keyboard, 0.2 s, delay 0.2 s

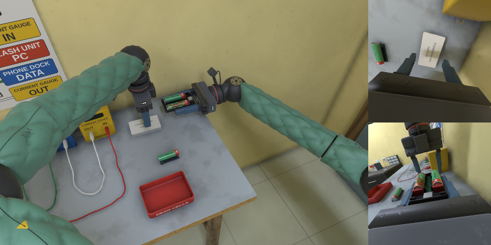R -52 662 661, -95 0 -31, -31 1 95, 58. L -153 671 627, 0 100 0, -32 0 95, 67. Camera 728, -3 75 66, 100 4 0

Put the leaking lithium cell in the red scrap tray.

R> x10 L> d38 r16 w7 x37
